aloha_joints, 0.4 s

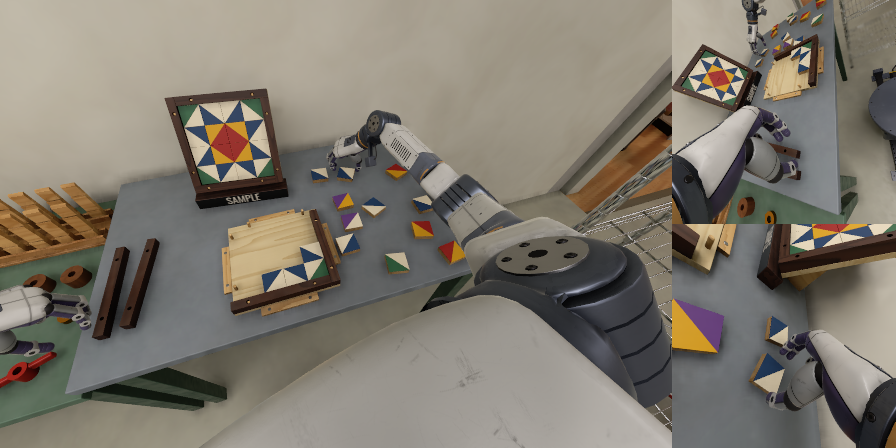R joints 40 42 -21 55 69 -58 -65, 667 -465 843, 19 -20 -96, 72 70 0, 64, tips 15 7 125, 24 86 126, 7 86 126, -10 40 66, -21 40 59. L joints 65 70 -72 106 107 -60 -49, 479 271 961, 0 1 -100, -26 97 1, 38, tips 15 -20 125, 24 -74 125, 6 -73 125, -10 -40 66, -21 -39 59. Torso joints 729. Base. Head -35 52. Camera 112 -42 1433, 50 -35 -79, -57 -82 0
[1.134, 1.226, -1.259, 1.847, 1.869, -1.049, -0.848, 0.40, 0.015, -0.020, 0.125, 0.024, -0.074, 0.125, 0.006, -0.073, 0.125, -0.010, -0.040, 0.066, -0.021, -0.039, 0.059, 0.701, 0.728, -0.375, 0.966, 1.207, -1.021, -1.137, 0.66, 0.015, 0.007, 0.125, 0.024, 0.086, 0.126, 0.007, 0.086, 0.126, -0.010, 0.040, 0.066, -0.021, 0.040, 0.059, 0.729, 0.000, 0.000, 0.000, -0.603, 0.915]

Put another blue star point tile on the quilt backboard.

[1.134, 1.226, -1.259, 1.847, 1.869, -1.049, -0.848, 0.40, 0.015, -0.020, 0.125, 0.024, -0.074, 0.125, 0.006, -0.073, 0.125, -0.010, -0.040, 0.066, -0.021, -0.039, 0.060, 0.691, 0.711, -0.373, 0.930, 1.212, -0.995, -1.171, 0.67, 0.016, 0.008, 0.125, 0.024, 0.086, 0.126, 0.007, 0.086, 0.126, -0.010, 0.040, 0.066, -0.021, 0.040, 0.059, 0.729, 0.000, 0.000, 0.000, -0.601, 0.916]
